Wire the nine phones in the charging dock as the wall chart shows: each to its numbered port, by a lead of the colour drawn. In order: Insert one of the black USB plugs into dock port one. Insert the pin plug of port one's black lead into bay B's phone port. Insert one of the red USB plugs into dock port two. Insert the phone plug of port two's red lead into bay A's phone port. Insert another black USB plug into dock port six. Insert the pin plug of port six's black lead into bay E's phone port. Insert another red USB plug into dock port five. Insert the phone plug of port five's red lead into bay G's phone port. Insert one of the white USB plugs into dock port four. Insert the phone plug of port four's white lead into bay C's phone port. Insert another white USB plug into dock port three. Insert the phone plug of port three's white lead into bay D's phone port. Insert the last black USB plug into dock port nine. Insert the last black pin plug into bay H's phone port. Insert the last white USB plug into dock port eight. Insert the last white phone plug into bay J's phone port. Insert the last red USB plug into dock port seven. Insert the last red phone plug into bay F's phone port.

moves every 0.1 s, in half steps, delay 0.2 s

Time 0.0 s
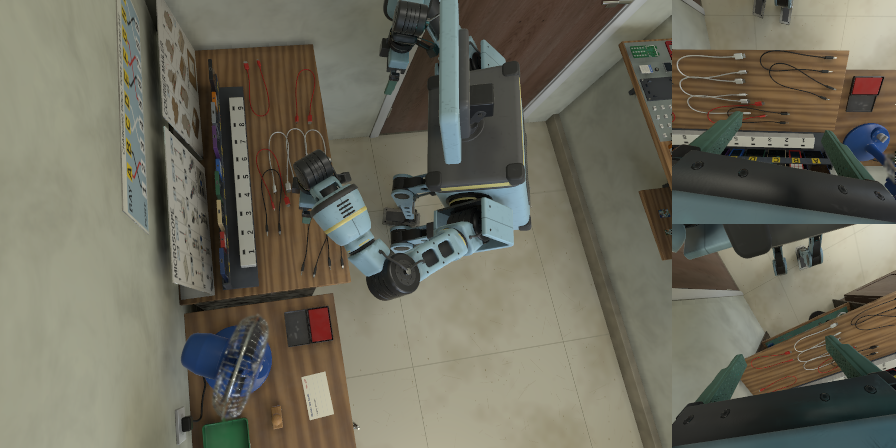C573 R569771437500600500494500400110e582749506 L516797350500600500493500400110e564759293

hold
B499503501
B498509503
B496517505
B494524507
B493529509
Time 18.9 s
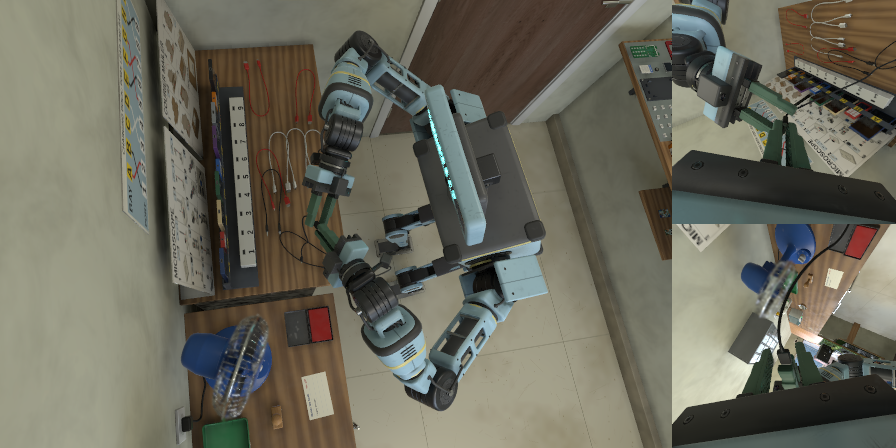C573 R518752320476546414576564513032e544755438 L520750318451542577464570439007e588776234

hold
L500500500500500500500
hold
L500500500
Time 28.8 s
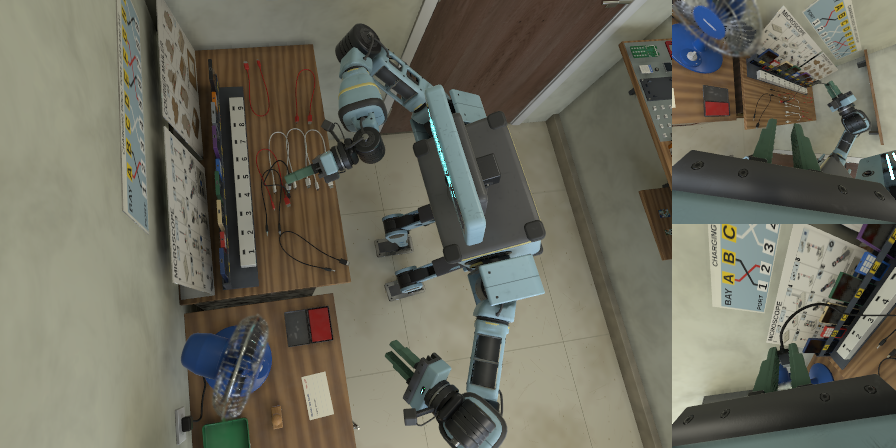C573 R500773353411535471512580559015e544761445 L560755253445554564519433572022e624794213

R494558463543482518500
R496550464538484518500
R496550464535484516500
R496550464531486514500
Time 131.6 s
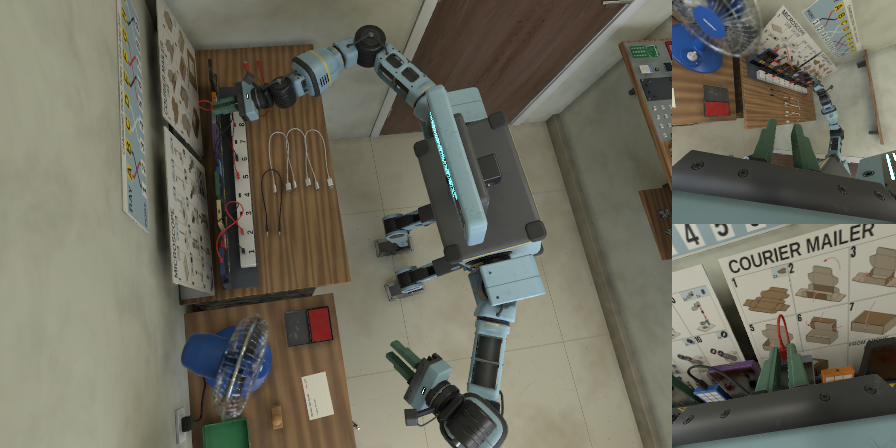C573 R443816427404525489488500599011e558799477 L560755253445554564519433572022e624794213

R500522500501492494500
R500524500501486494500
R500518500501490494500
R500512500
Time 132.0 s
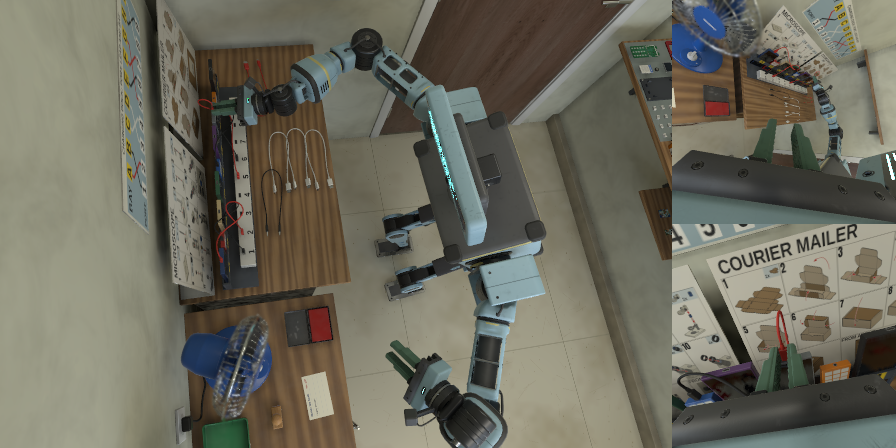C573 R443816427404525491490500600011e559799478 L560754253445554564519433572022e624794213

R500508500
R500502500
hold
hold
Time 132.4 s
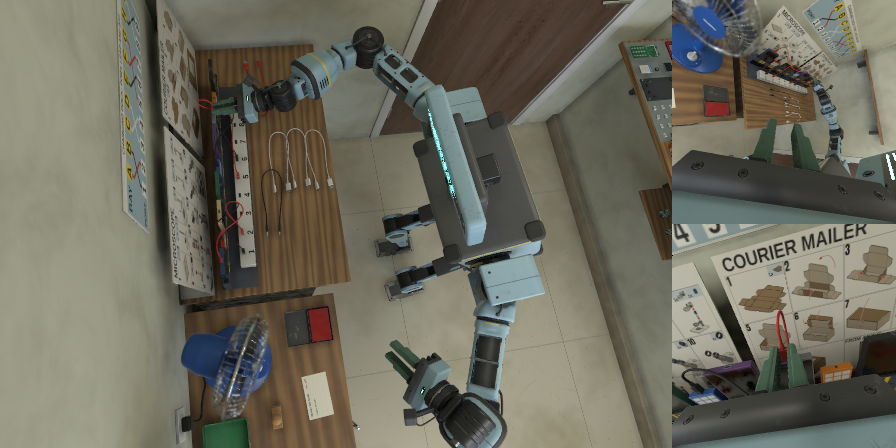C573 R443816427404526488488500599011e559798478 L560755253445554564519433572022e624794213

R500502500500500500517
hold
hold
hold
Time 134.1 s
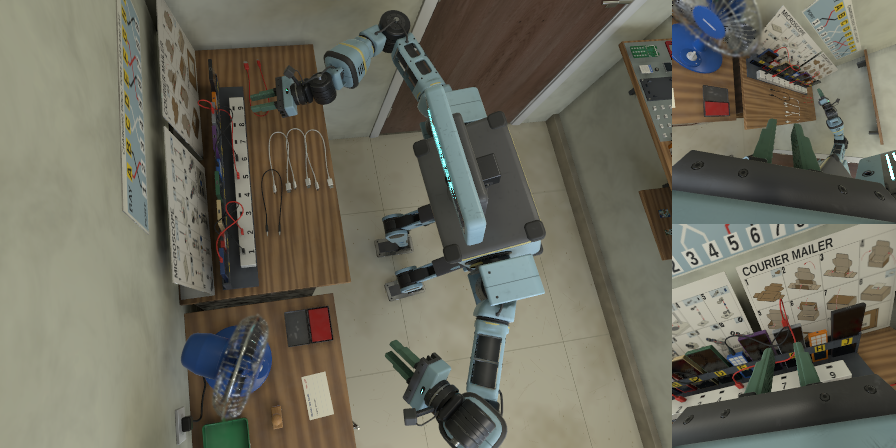C573 R478809429407534488492512599028e582794493 L560754253445554564519433572022e624794213

R562540455448520453500
R561540453451522452500
R563538452452524448500e478492491
R565538453458526447500e476490490
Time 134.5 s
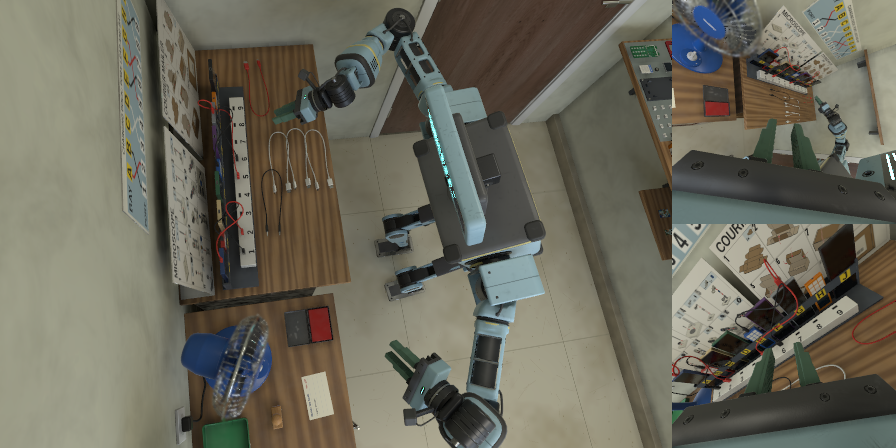C573 R493816420419557483514547587028e580793493 L560755253445554564519433572022e624794213

R567538454461528444500
R570540453465528441500
R571538451470528440500
R572538452477530441500
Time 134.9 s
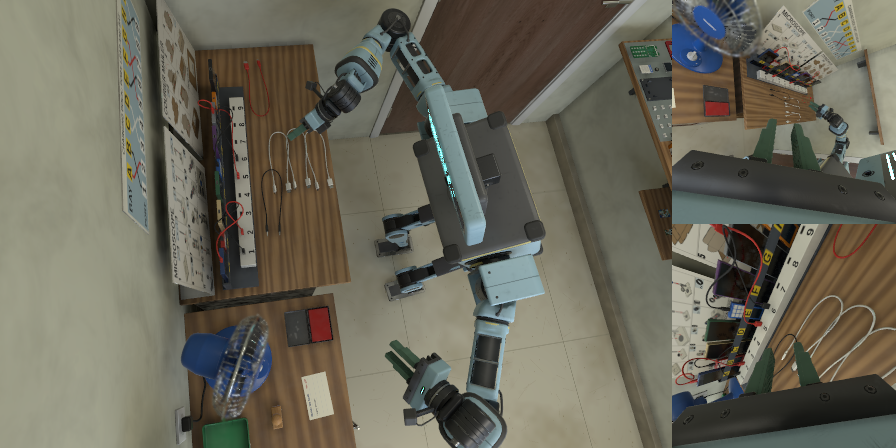C573 R507824409442578475551558563028e575792490 L560755253445554564519433572022e624794213

R575538451483532437500
R575538451487532434500
R573540450490530436500
R571544454493528440500e464508470
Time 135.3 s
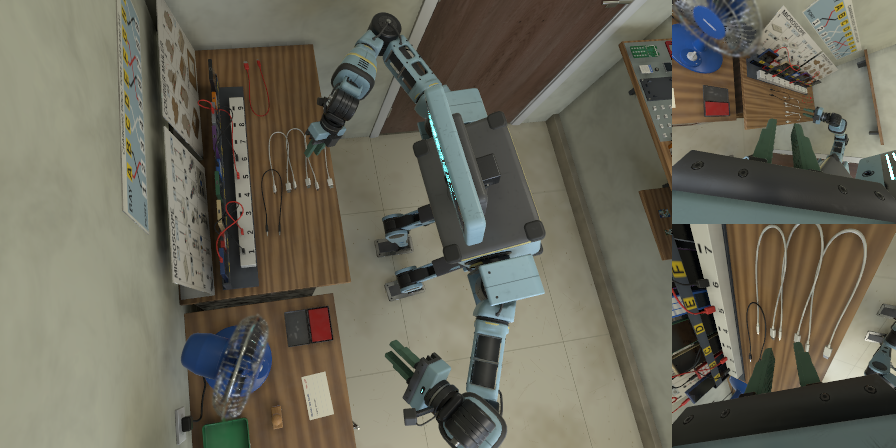C573 R523832399475592470585536538028e566793484 L560754253445554564519433572022e624794213

R552556464495520457500
R530566477497512476500
R514566487
R505552491499502497500
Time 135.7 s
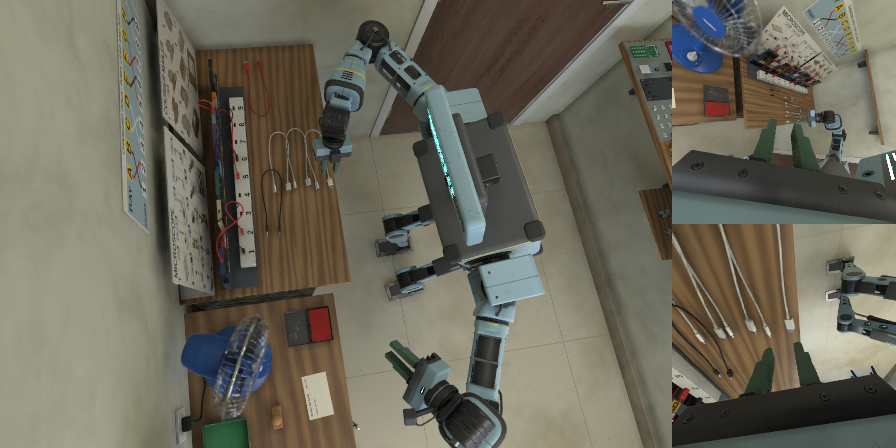C573 R536843389504594467598503521028e560796480 L560755253445554564519433572022e623794213

R502528496
hold
R499500502
hold
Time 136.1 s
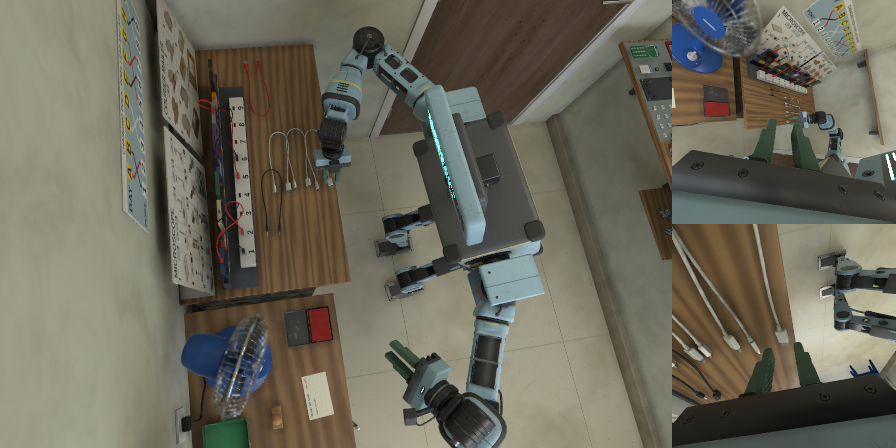C573 R537852388506594467598500519028e560799479 L560755253445554564519433572022e623794213

hold
hold
R498512508506494501500
R497524514512488502500
R498530512511490501500
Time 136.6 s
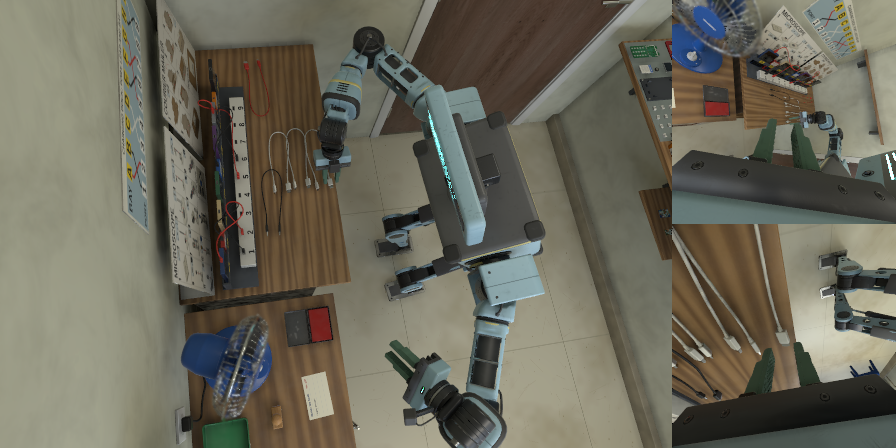C573 R537852388506594467598500519028e560799479 L560755253445554564519433572022e623794213

R499528506
R501520503502498501500
R500514500
hold
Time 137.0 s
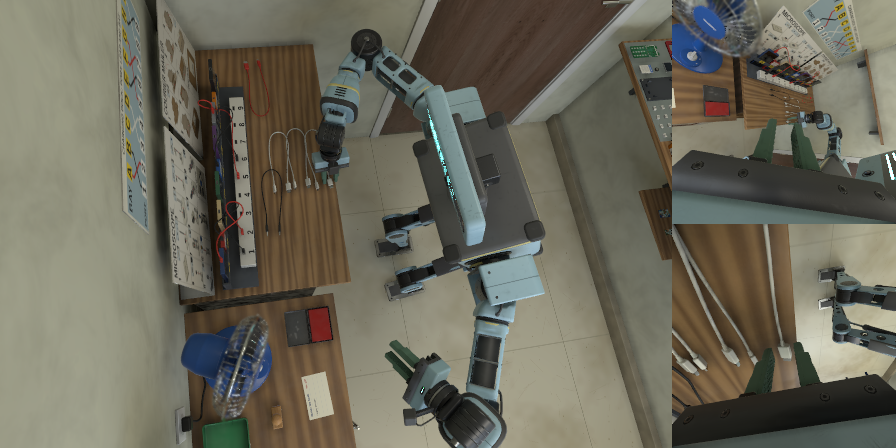C573 R536858390508596473597499525028e559801478 L560755253445554564519433572022e623794213

hold
hold
R500502500500500500472
R500500500
hold
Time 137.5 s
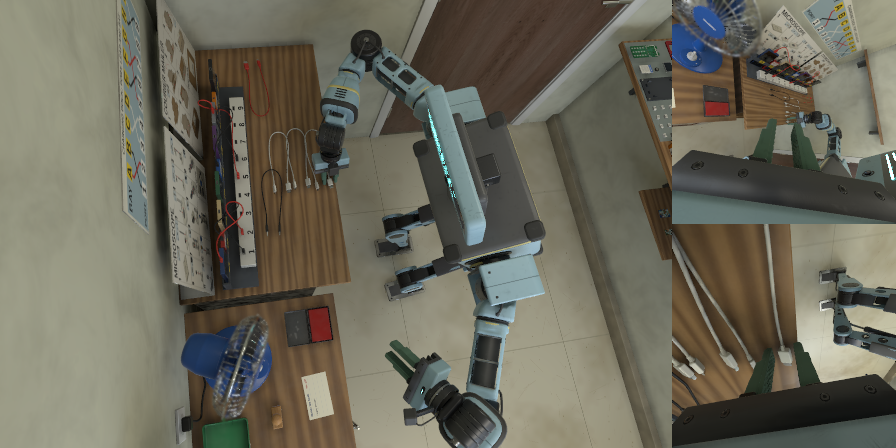C573 R536859390507596474597500525020e559801478 L560755253445554564519433572022e624794213

hold
hold
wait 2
R497474505495500504500
R493444510492500512500e522474523
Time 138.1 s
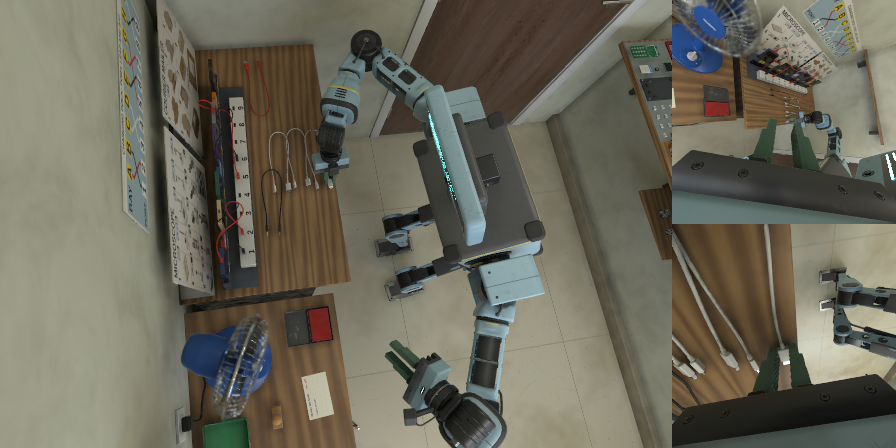C573 R536859390507596474597500526015e559801478 L560755253445554564519433572022e624794213

R488414514486502518500e536464535
R484394519483502525500e548464538
R467376524486504536500
R452362527488508545500
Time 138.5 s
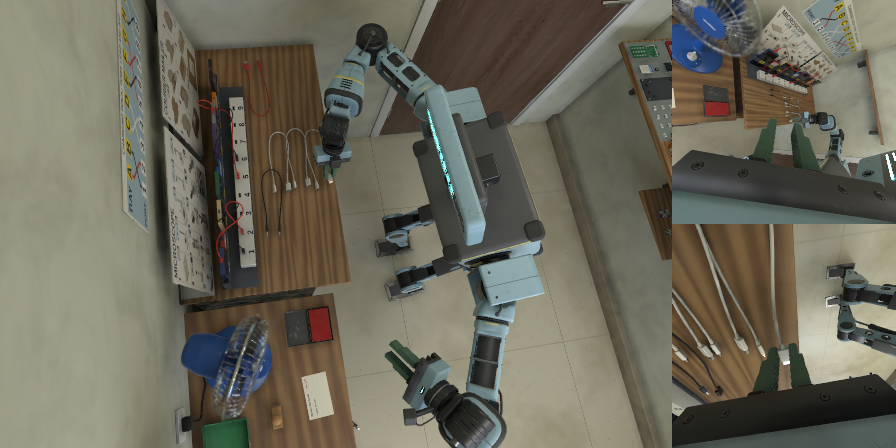C573 R535845393497594467596512524015e566795484 L560755253445554564519433572022e624794213

R446358526490512549500
R443356527490514549500
R450358523490514549500
R458364521490514549500
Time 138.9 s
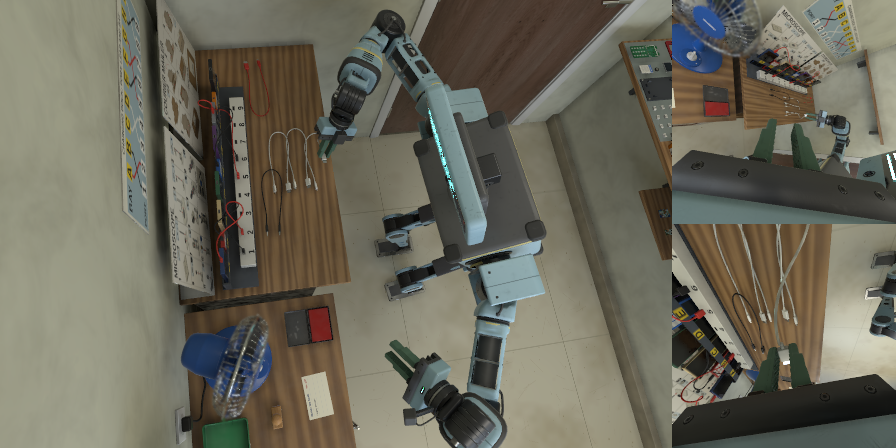C573 R525815399464585461588545516015e574789489 L560755253445554564519433572022e624794213

R465364520492516550500
R468364517492516550500e504478500
R472366519493518553500e500476496
R474368520493522553500e496478495
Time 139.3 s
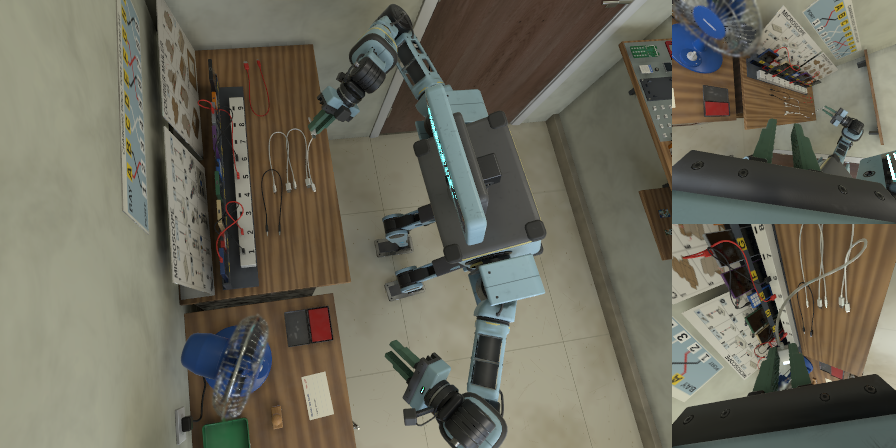C573 R516786404432563462567574504015e576785490 L560754253445554564519433572022e624794213

R475370523492524554500
R478372520491526556500
R483378507489524555500
R486384484491520556500
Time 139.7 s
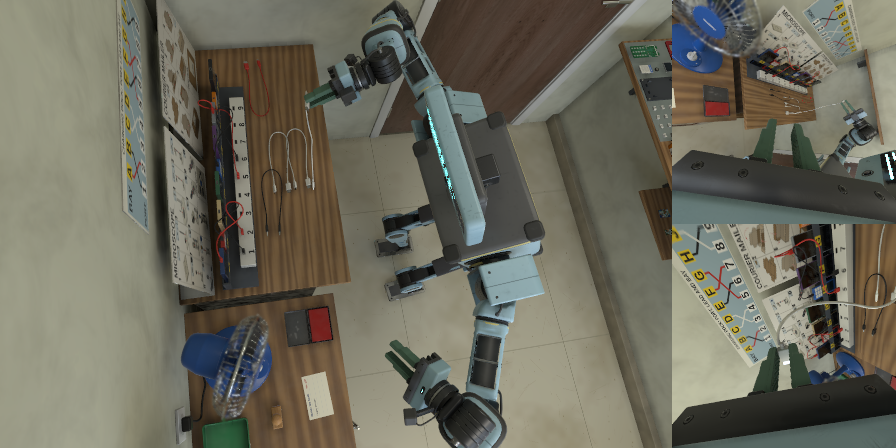C573 R511758408409530473533594492015e574780488 L560755253445554564519433572022e623794213

R485420438495510549500
R484464397499500540500e425476432
R486502375502492530500e423486422
R498524366506486523500e426496417
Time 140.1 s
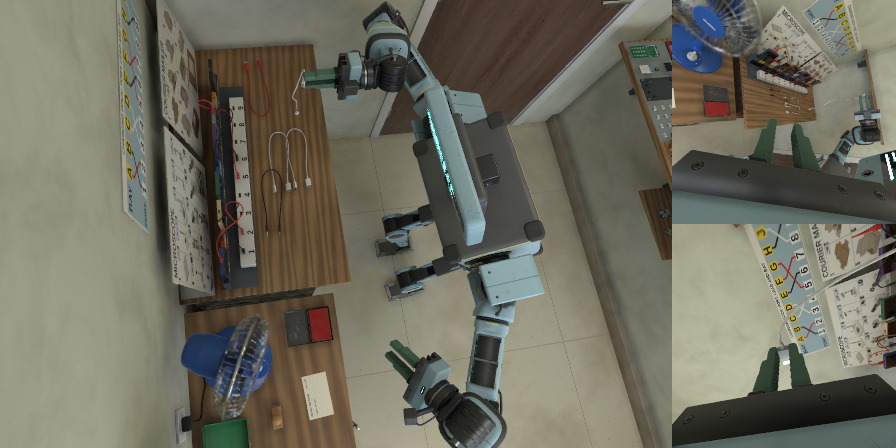C573 R508737401402492483495599485015e561775477 L560754253445554564519433572022e623794213

R530542351510474521500e434502418
R559548343510466516500e441500411
R543542365495474502500e443502401
R511530393481486485500
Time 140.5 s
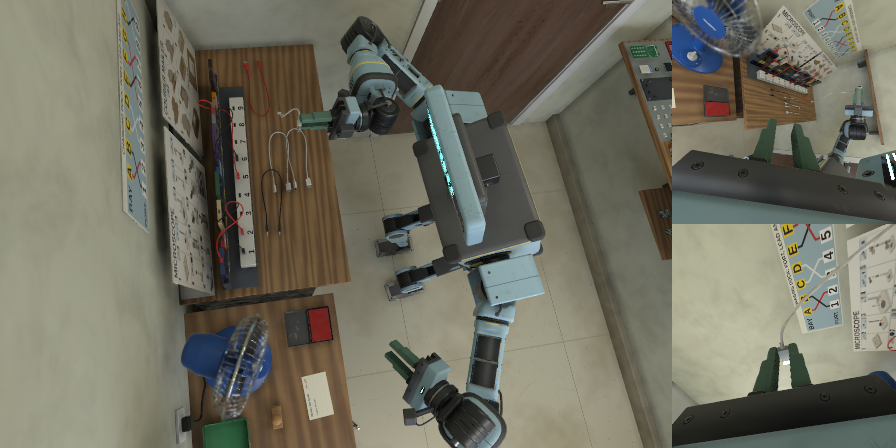C573 R510742371408477468479597488015e546774459 L560755253445554564519433572022e623794213

R494522420481492481500
R495514445485494485500
R498508474
R499502493496500498500
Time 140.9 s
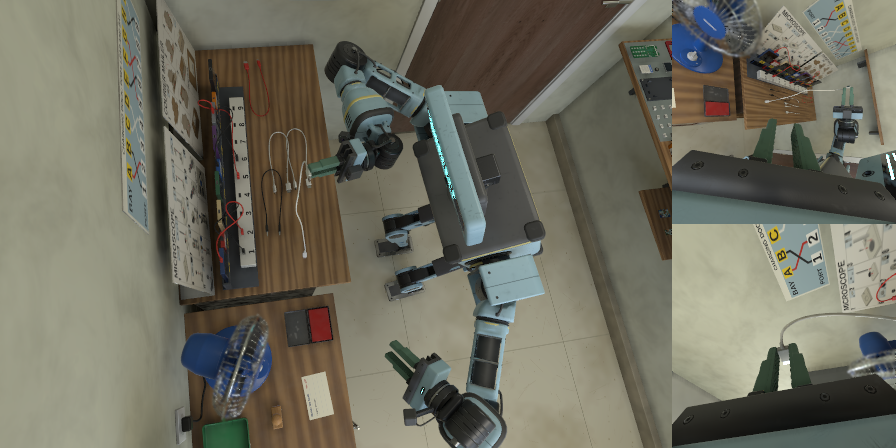C573 R513748349410480461489596476015e537776441 L560755253445554564519433572022e623794213

hold
hold
hold
hold
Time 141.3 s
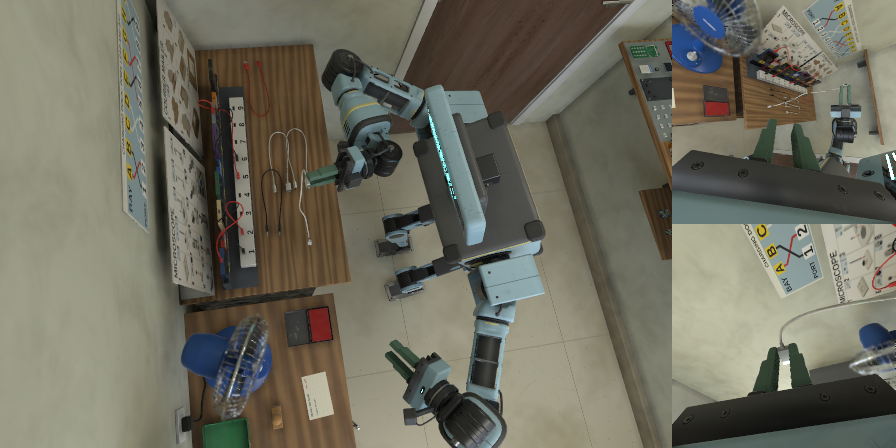C573 R513749347410480461491596473015e537776439 L560755253445554564519433572022e624794213

hold
hold
hold
hold
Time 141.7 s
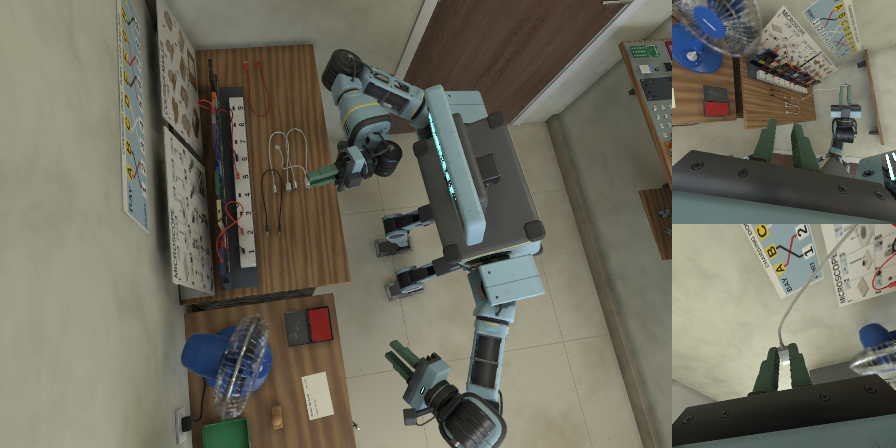C573 R513749347410480461491596473015e537776439 L560755253445554564519433572022e624794213

hold
hold
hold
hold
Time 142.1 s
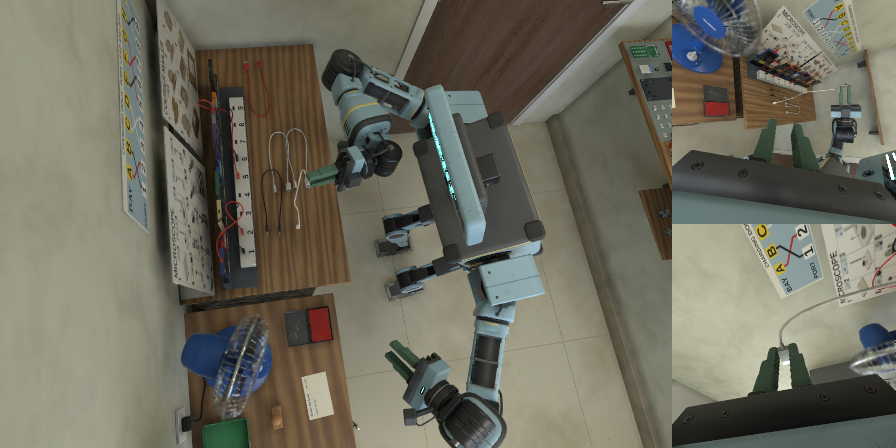C573 R513749347410480461491596473015e537776439 L560755253445554564519433572022e624794213

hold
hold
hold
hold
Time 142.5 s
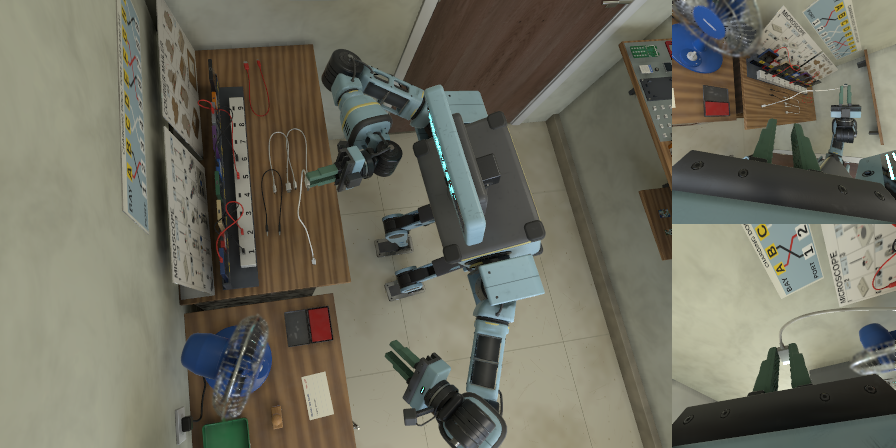C573 R513749347410480461491596473015e537776439 L560755253445554564519433572022e624794213

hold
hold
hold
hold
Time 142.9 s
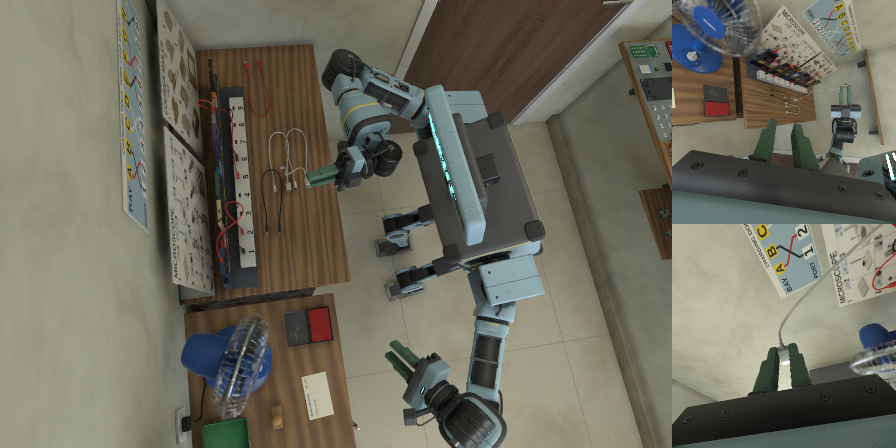C573 R513749347410480461491596473015e537776439 L560755253445554564519433572022e624794213

R494526503512502499500
R490554506524506501500
R484576510534510504500e503506511
R481586510541512503500
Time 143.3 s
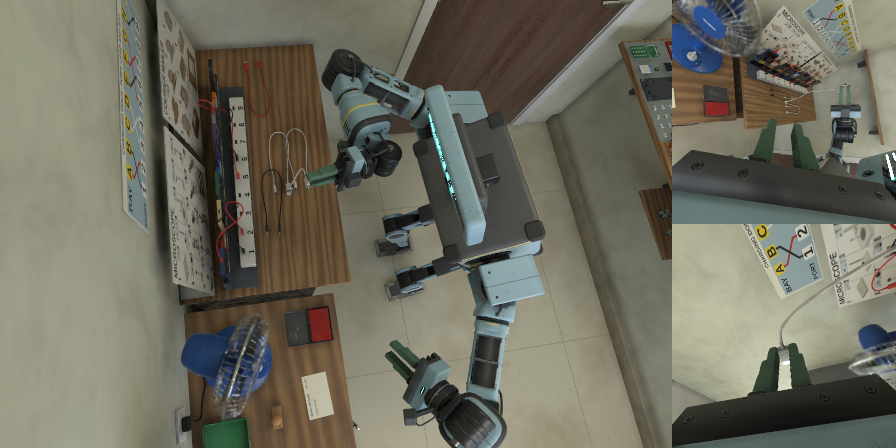C573 R512753347409483461491597479015e537777441 L560755253445554564519433572022e624794213

R477594515550512503500
R471598521555512504500
R463596528559512504500e507506522
R457594532563510504500e509498525
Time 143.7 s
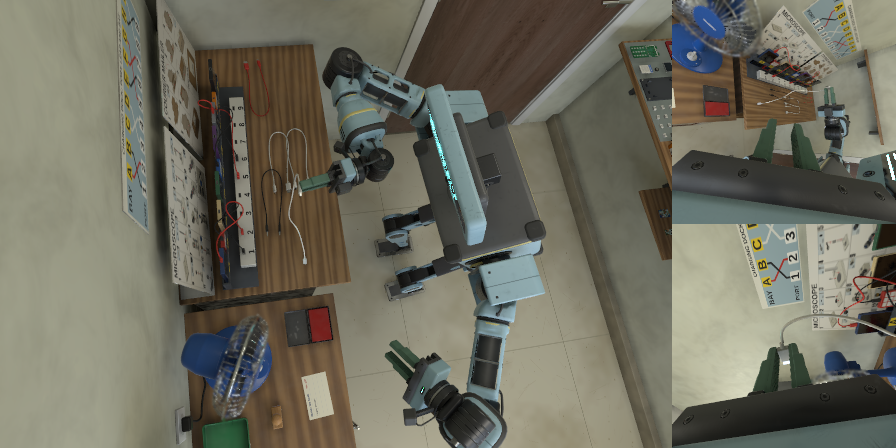C573 R507771350407492465487598512015e538780444 L560755253445554564519433572022e624794213

R452590536568508504500e511496526
R450586540569508502500e509496525
R450588540569504502500e510494521
R450586540572502501500
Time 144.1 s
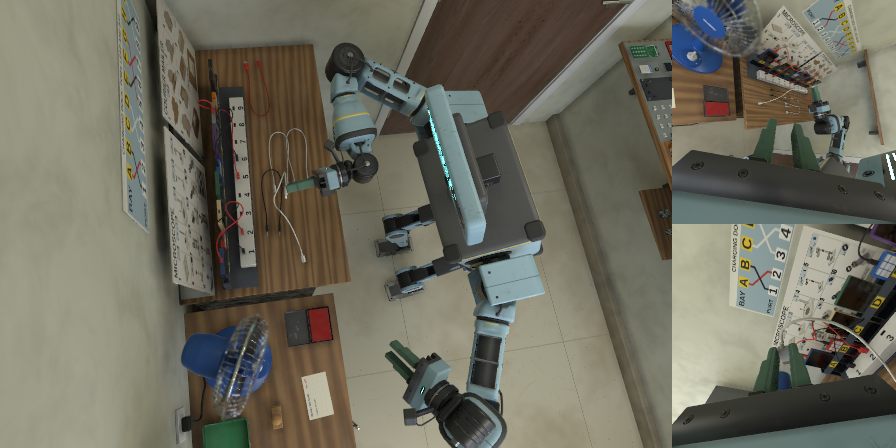C573 R498791357404506472488581557015e540779449 L560755253445554564519433572022e623794213

R450586540572500499500
R448588539571498498500
R446588539569496497500
R443586536565496496500e496494487
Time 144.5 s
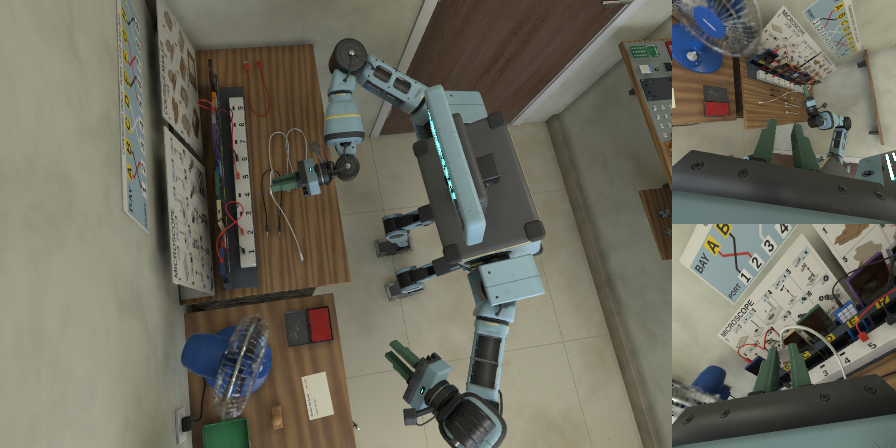C573 R487810366404519480489541591015e541779452 L560755253445554564519433572022e623794213

R437576521547498497500e490500477
R431566507526498498500e485516472
R436560498e483528471
R445552494502500501500
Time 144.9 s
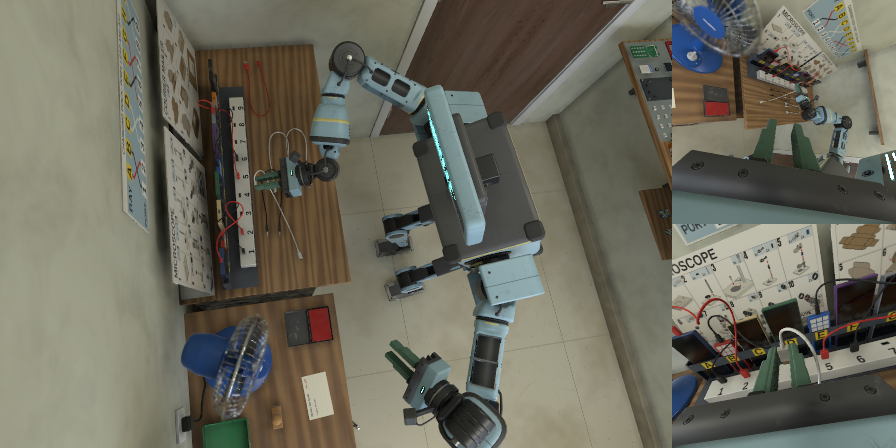C573 R474827372405528487488502599015e539780447 L560755253445554564519433572022e623794213

R467548494
R484538496
R496524498
hold
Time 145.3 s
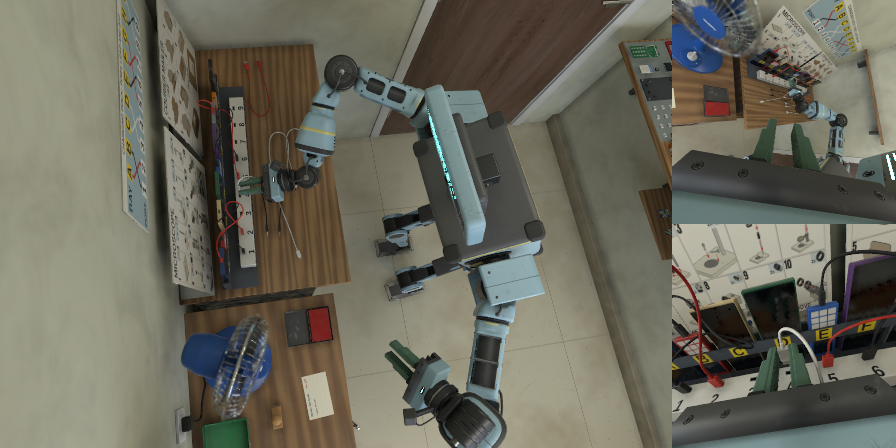C573 R464838372405529488487499599015e536786443 L560755253445554564519433572022e624794213

hold
hold
R500508500
R500516500
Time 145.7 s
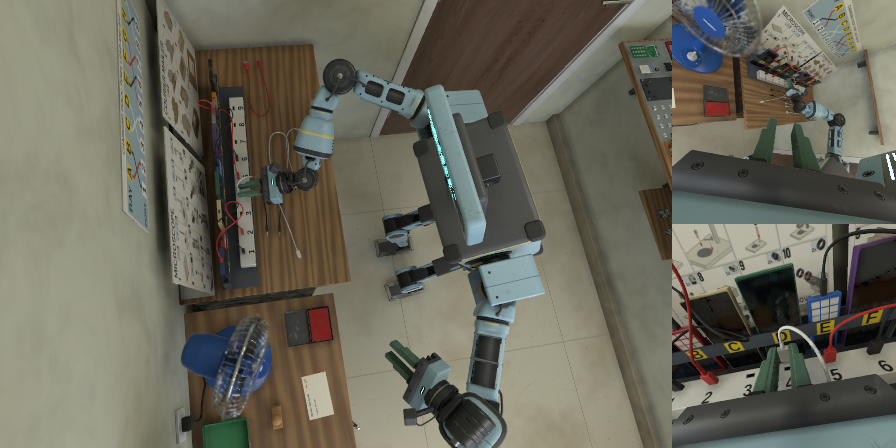C573 R464840372405529488487500599015e536787443 L560755253445554564519433572022e624794213

R500516500
R500510500
R500510500
R500510500
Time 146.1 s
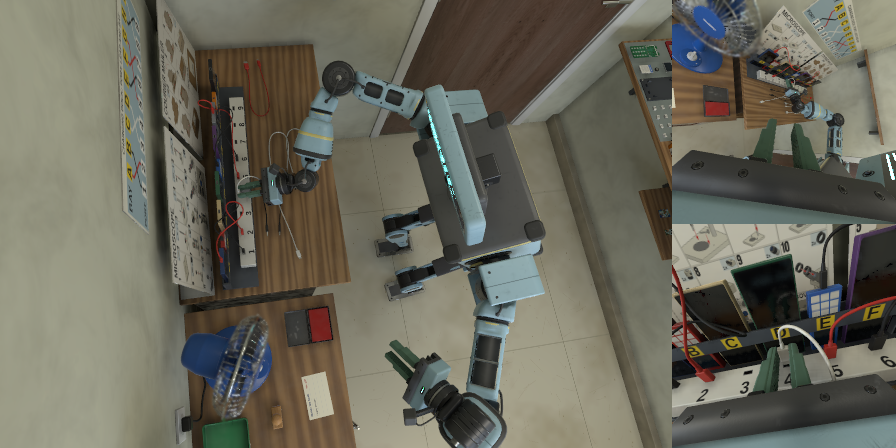C573 R464843372405529488487500599015e536789442 L560755253445554564519433572022e624794213

R498514499
R498514499
R498514499
hold
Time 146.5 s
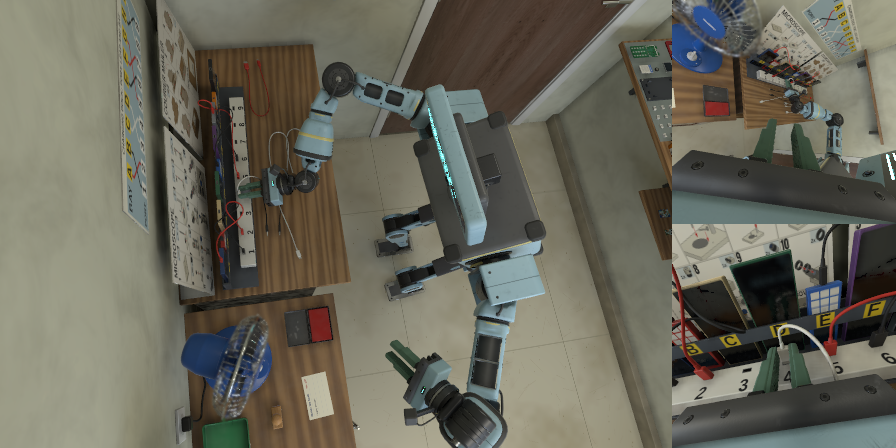C573 R464844372405528488488500599015e536790442 L560754253445554564519433572022e624794213

hold
R498516499
R498518499
R498522499
R497524501
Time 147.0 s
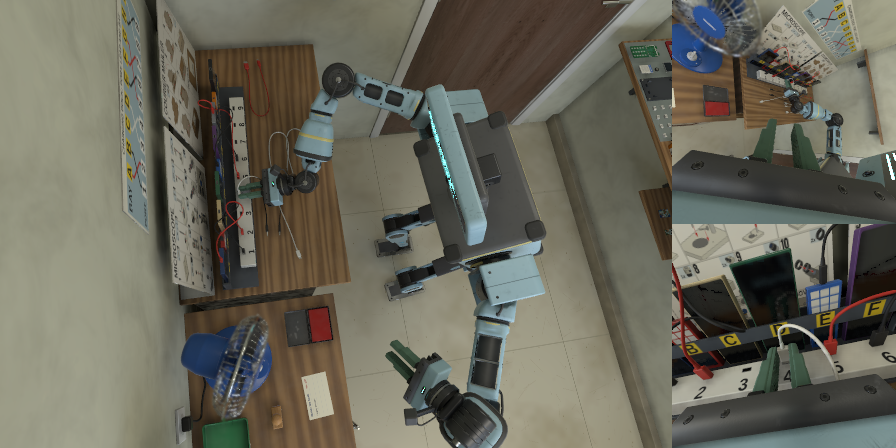C573 R464844372404527488488500599015e536790441 L560754253445554564519433572022e624794213

R497524501
hold
R498514499
R498512499
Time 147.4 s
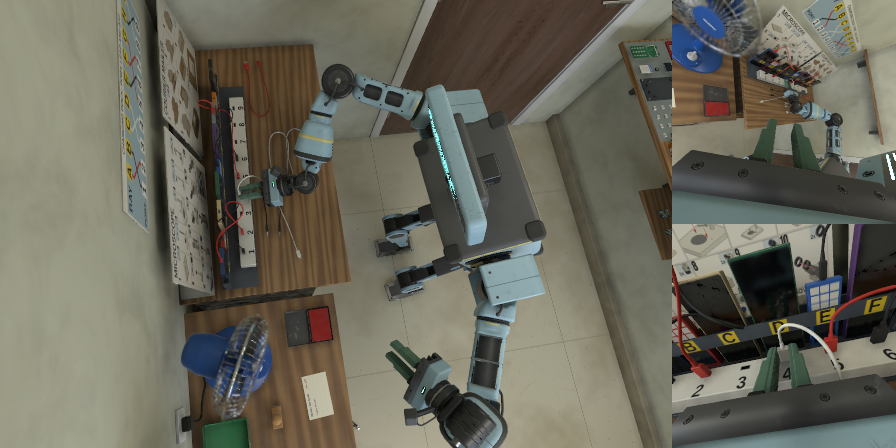C573 R464845372404527488488500599015e536791441 L561754253445554564519433572022e624794213

R498508499
R498504499
hold
hold
R500500500500500500500
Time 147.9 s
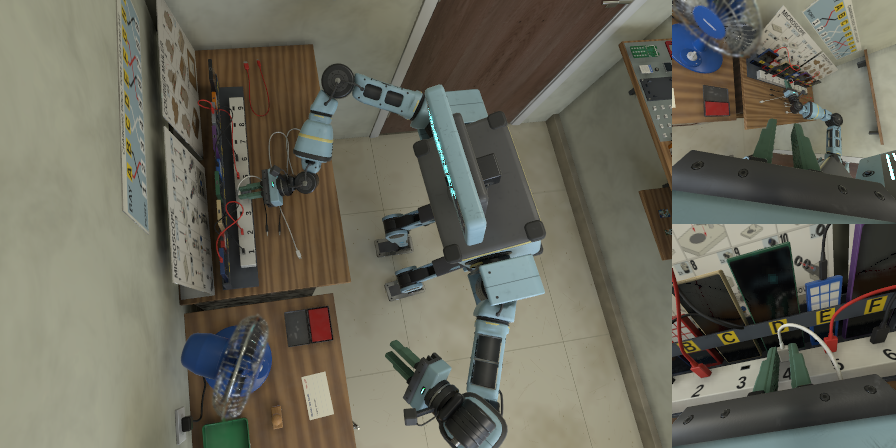C573 R464845372405528488488500599015e536791442 L560755253445554564519433572022e624794213

hold
hold
hold
R500500500500500500512
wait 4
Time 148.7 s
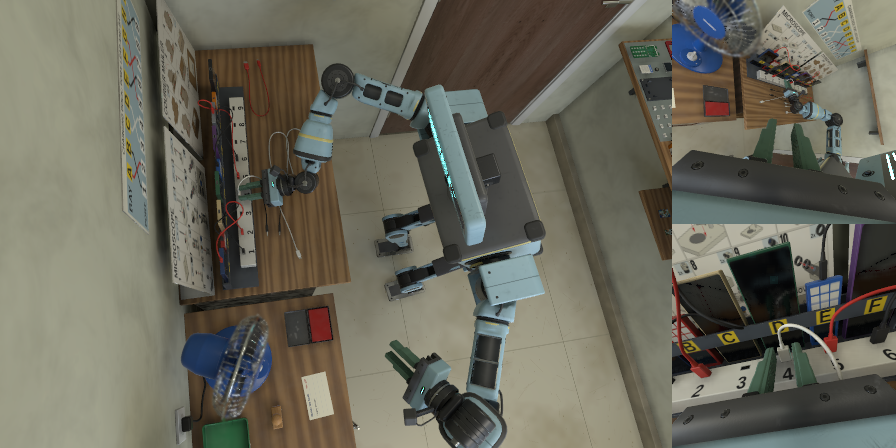C573 R464845372405528488488500599027e536791442 L560754253445554564519433572022e624794213

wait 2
R519496503501500498500
R544490507
R571480510499500497500
R590472509497504496500
